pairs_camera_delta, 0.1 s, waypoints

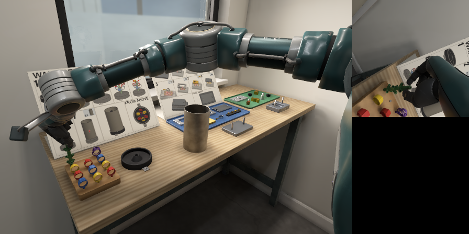R -311 72 581, 9 71 70, -89 -26 37, 4, tips 15 33 124, 15 61 125, 6 43 74, -10 40 66, -22 39 60. Camera 414, 2 -91 -41

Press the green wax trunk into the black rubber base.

position x=+0 y=+0 z=+0 rotation rx=-0.2 ry=-0.3 rz=-0.8 grip=-4 thumb thumb_x=+0 thumb_y=+3 thumb_z=+0 index index_x=+0 index_y=-3 index_z=+0 middle middle_x=+0 middle_y=+0 middle_z=-1 ring ring_x=+0 ring_y=+0 ring_z=+0 little little_x=+0 little_y=+0 little_z=-1
